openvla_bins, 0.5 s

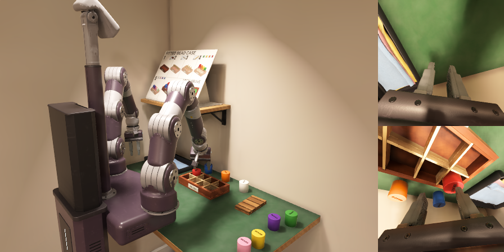R 64 200 1382, 9 70 70, -99 -3 16, 58. L -295 147 1533, 4 97 24, -99 8 -14, 27. Base. Camera 613, 0 -97 -24

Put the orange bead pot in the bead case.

194 134 129 128 167 138 165 128 128 128 128 128 128 74 128 128 128
